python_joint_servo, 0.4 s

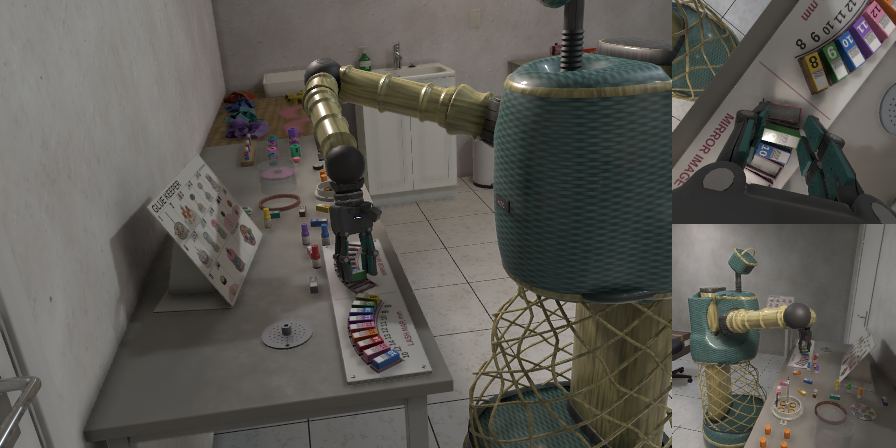R joints 108 41 71 130 96 63 -18, 537 -17 847, 2 23 -97, 97 25 8, 47. Torso joints 518. Base. Camera 790 1151 1449, -17 -91 -38, -97 22 -9
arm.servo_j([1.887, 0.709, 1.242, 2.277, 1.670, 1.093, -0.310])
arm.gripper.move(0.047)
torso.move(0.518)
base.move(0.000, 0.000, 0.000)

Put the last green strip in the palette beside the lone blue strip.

arm.servo_j([1.882, 0.709, 1.235, 2.279, 1.660, 1.088, -0.308])
arm.gripper.move(0.043)
